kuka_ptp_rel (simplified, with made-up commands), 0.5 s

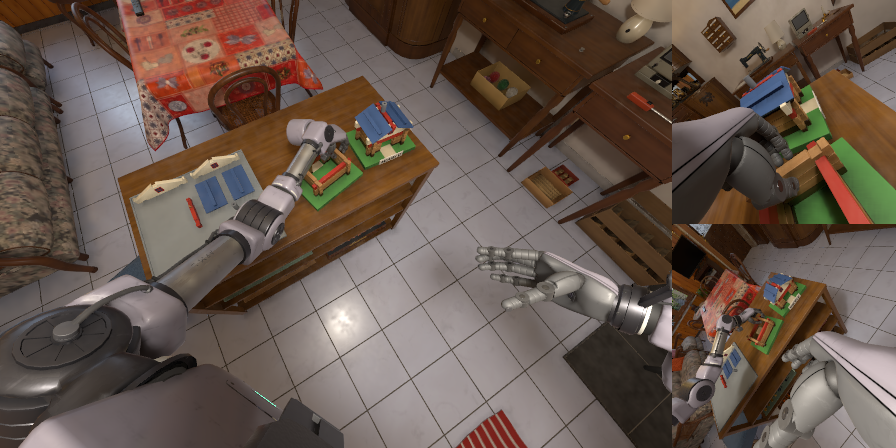R joints -35 128 120 12 36 167, 399 -174 428, -50 80 -33, 77 24 -59, 96, tips 15 -12 123, 26 105 124, 5 106 125, -16 106 122, -40 102 103. L joints 42 8 48 28 -51 -32, 707 303 106, 11 -5 -99, -94 32 -12, 22, tips 15 -28 124, 22 -65 125, 5 -65 125, -11 -41 62, -27 -38 55. Torso joints 770. Base. Head 30 69. Camera 209 28 837, 32 18 -93, 50 -87 0

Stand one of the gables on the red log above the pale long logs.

R: PTP_REL {A1 0.02, A2 -0.04, A3 0.01, A4 -0.08, A5 0.00, A6 0.07}
L: PTP_REL {A1 -7.49, A2 5.21, A3 17.75, A4 -1.19, A5 -8.01, A6 10.32}
L: GRIP(22.2)
L: SET_thumb({thumb_x -0.2, thumb_y 0.2, thumb_z 1.0})
L: SET_ring({ring_x 0.2, ring_y 0.0, ring_z 1.4})
L: SET_little({little_x -0.3, little_y -0.2, little_z 1.7})
